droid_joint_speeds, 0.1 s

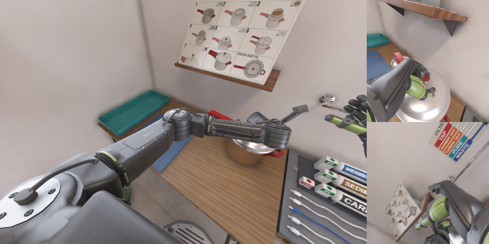R joints 16 27 10 143 32 -54 102, 455 -206 474, 59 79 16, 79 -61 10, 96, tips 15 -12 123, 21 106 124, 4 106 125, -13 107 122, -28 104 102. L joints 76 -4 -84 76 16 -88 145, 609 -122 254, 59 -46 -67, -64 -77 -4, 22, tips 15 -21 124, 17 -73 126, 7 -43 74, -10 -40 66, -22 -39 60. Torso joints 452. Base. Head 26 44. Camera 93 34 646, 65 32 -69, 44 -90 0

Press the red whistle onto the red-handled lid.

[0.04, 0.00, -0.01, 0.02, -0.01, -0.05, 0.02, 0.00, 0.000, 0.000, 0.000, 0.000, 0.000, 0.000, 0.000, 0.000, 0.000, 0.000, 0.000, 0.000, 0.000, 0.000, 0.000, 0.22, 0.02, -0.06, 0.07, 0.23, -0.07, 0.05, 0.77, 0.000, 0.000, 0.000, -0.019, 0.001, 0.001, 0.000, 0.000, 0.000, 0.000, 0.000, 0.000, 0.000, 0.000, 0.000, -0.008, 0.000, 0.000, 0.00, 0.00, 0.00]
